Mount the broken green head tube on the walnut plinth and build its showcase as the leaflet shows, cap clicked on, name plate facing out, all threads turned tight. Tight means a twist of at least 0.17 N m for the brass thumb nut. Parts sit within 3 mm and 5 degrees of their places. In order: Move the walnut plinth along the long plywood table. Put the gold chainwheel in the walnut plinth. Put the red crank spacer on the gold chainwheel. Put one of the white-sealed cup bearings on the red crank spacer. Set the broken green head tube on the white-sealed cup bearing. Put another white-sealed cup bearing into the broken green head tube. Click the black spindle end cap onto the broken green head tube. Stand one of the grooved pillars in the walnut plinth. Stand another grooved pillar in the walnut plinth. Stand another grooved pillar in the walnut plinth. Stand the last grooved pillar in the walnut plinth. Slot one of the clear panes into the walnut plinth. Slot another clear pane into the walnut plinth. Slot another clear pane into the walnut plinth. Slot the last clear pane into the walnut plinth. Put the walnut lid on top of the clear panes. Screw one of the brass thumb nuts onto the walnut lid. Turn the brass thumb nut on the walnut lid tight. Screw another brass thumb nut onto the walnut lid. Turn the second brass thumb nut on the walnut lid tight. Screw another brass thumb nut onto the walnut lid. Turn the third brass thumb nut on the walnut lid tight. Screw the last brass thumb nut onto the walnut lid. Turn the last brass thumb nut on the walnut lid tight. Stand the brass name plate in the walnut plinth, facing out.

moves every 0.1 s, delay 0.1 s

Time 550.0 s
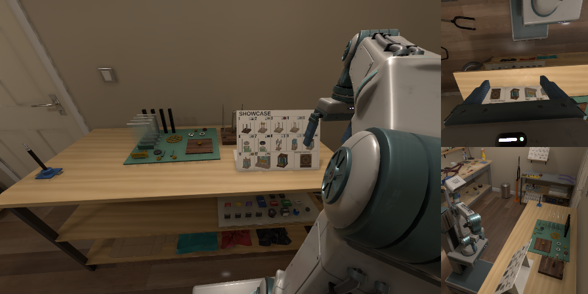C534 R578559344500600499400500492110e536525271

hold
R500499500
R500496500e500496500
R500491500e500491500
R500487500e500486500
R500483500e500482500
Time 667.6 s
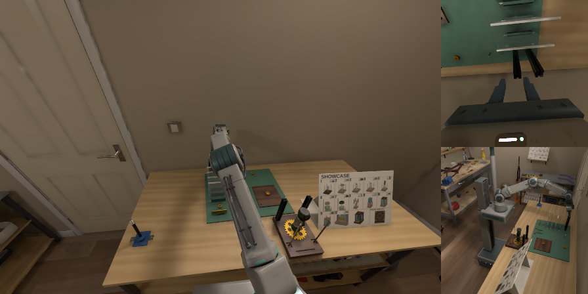C534 R496652450497596527401501488038e502579347

R497505503
R500501501
hold
R501500500
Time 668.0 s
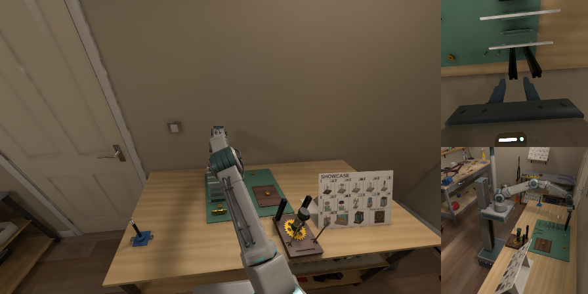C534 R495653451497596527401500488038e502581348

hold
R501502500
R501513500500499500500
R501527501
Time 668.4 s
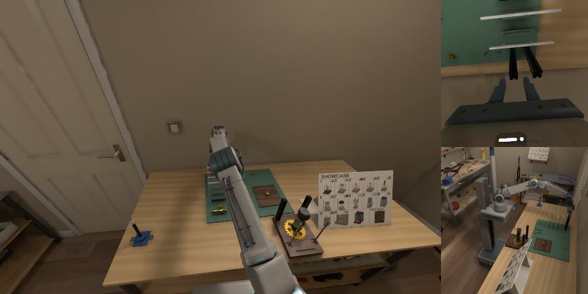C534 R495655451497596528401500488038e502581348

R501534501
R501532501
R501522500
R501511500
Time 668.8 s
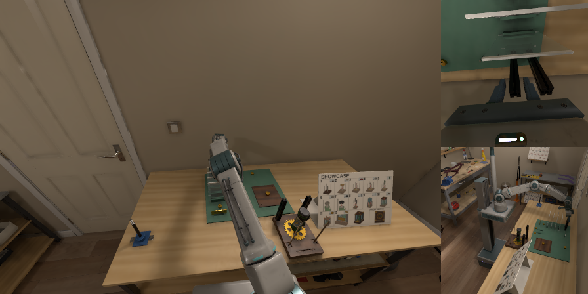C534 R496668451497596527401500487038e502586350

R500504500
hold
hold
R500499500500500500471
hold
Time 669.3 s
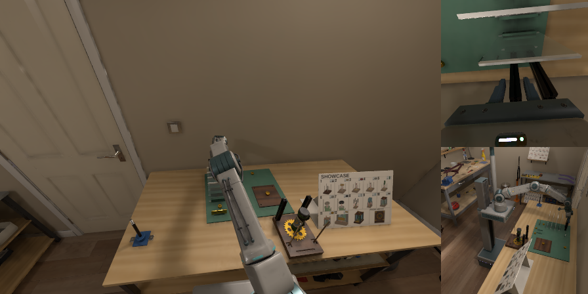C534 R496669451497596527401500487038e502587351

hold
hold
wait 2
R500489499
R500478499
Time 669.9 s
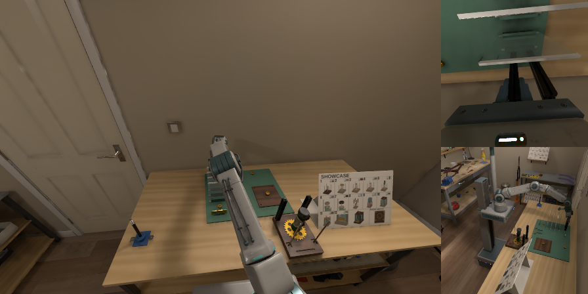C534 R496669451497596527401500487020e502586350

R500466500
R501461500
R501458499500497500500e502485494
R502457497500493500500
